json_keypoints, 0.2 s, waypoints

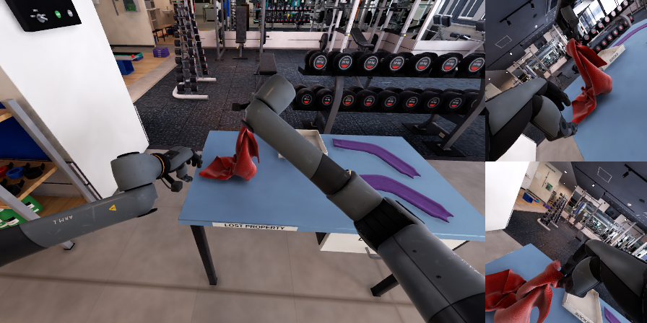R 719 32 1077, 28 11 -95, 94 16 30, 0, tips 16 33 123, 24 49 125, 6 48 125, -13 48 121. L 561 214 974, 34 -9 -94, -91 23 -35, 35, tips 17 -21 123, 26 -72 124, 6 -73 124, -15 -74 121. Base. Camera 134 9 1403, 75 8 -66, 10 -99 0
{"right": {"points": [685.3, 18.8, 1191.2, 709.5, 30.6, 1073.8, 728.3, 33.8, 1079.7], "thumb": [16.2, 32.8, 123.2], "index": [23.7, 49.4, 124.6], "middle": [5.6, 47.6, 124.5], "ring": [-12.6, 47.7, 120.5]}, "left": {"points": [520.8, 225.1, 1086.4, 535.9, 220.4, 964.3, 586.3, 207.7, 983.6], "thumb": [17.1, -20.8, 123.4], "index": [25.9, -72.4, 124.3], "middle": [5.6, -73.1, 124.3], "ring": [-15.0, -73.7, 121.2]}, "base": [0.0, 0.0, 0.000]}

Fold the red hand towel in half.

{"right": {"points": [672.7, 25.9, 1239.1, 704.8, 42.3, 1124.2, 723.0, 46.5, 1131.7], "thumb": [21.2, 69.6, 106.2], "index": [21.6, 27.1, 113.2], "middle": [5.6, 36.7, 118.9], "ring": [-12.2, 48.4, 120.4]}, "left": {"points": [520.7, 225.0, 1086.3, 535.9, 220.3, 964.2, 586.1, 207.6, 983.4], "thumb": [17.2, -21.0, 123.0], "index": [25.8, -72.6, 124.3], "middle": [5.6, -73.9, 124.4], "ring": [-15.3, -73.7, 121.1]}, "base": [0.1, 0.0, 0.000]}
